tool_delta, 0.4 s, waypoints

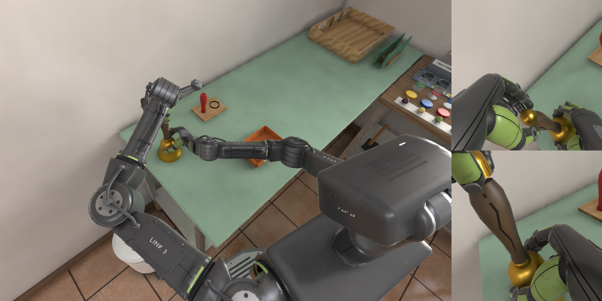R -176 793 582, -79 61 -2, -3 0 100, 54, tips 15 10 125, 24 76 125, 7 82 125, -10 43 56, -22 41 51. L -169 639 579, 0 100 0, 53 0 -85, 26, tips 15 -27 125, 21 -68 126, 4 -68 126, -13 -68 122, -28 -70 109. Base. Camera 855, 6 82 57, 100 -7 0

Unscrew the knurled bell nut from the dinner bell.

R499501501500500500485t500521498i499491498m500491499r500500499l501499501 L498500500500501592501t500500500i500500500m500500500r500500500l500499500 B500500500
